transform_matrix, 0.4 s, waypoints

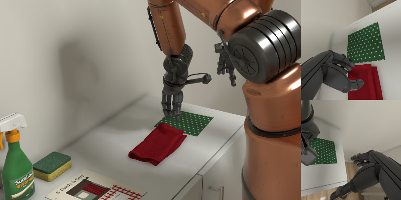R 455 67 199, 0 0 -100, 100 0 0, 81, tips 13 -10 103, 18 89 104, 3 90 105, -11 90 102. L 489 210 78, -17 -1 -99, -98 3 17, 34, tips 12 -16 104, 18 -63 105, 3 -63 105, -10 -63 102. Camera -807 615 726, 89 -22 -40, -25 -97 0
right matrix: 0.002 1.000 -0.001 0.455 1.000 -0.002 -0.001 0.067 -0.001 -0.001 -1.000 0.199; gripper: 0.081; thumb: 0.013 -0.010 0.103; index: 0.018 0.089 0.104; middle: 0.003 0.090 0.105; ring: -0.011 0.090 0.102
left matrix: -0.031 -0.985 -0.171 0.489 -0.999 0.033 -0.007 0.210 0.012 0.171 -0.985 0.078; gripper: 0.034; thumb: 0.012 -0.016 0.104; index: 0.018 -0.063 0.105; middle: 0.003 -0.063 0.105; ring: -0.010 -0.063 0.102

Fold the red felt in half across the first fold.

right matrix: 0.002 1.000 0.000 0.455 1.000 -0.002 0.000 0.067 0.000 0.000 -1.000 0.199
left matrix: 0.622 -0.765 -0.171 0.453 -0.783 -0.604 -0.148 0.250 0.010 0.225 -0.974 0.084; middle: 0.003 -0.064 0.105
